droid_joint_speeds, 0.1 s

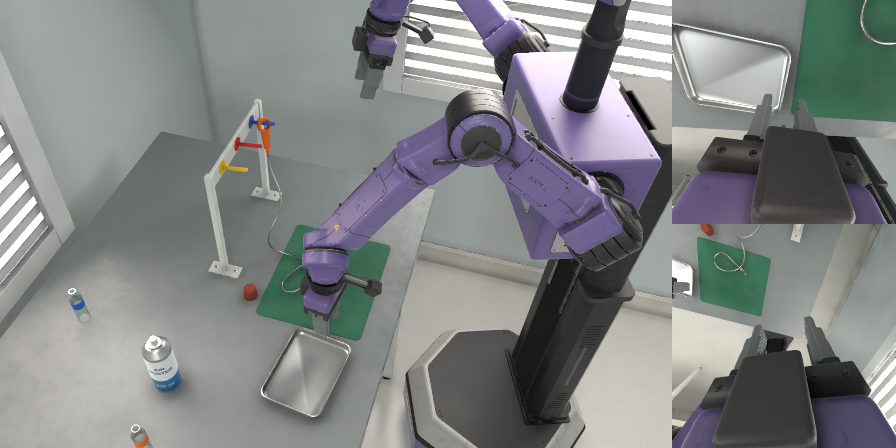R joints 133 53 82 117 75 118 -160, 415 -173 363, 21 2 -98, 7 -100 0, 56. L joints 135 -12 -1 98 26 -43 -21, 516 198 73, 0 0 -100, -46 -89 0, 34. Torso joints 787. Base. Camera 551 924 1131, -5 -68 -73, -100 6 1

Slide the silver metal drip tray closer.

[0.00, 0.00, 0.00, 0.00, 0.00, 0.00, 0.00, 0.40, -0.29, 0.00, -0.01, -0.09, -0.04, 0.24, -0.08, 0.73, -0.001, 0.000, 0.000, 0.00]
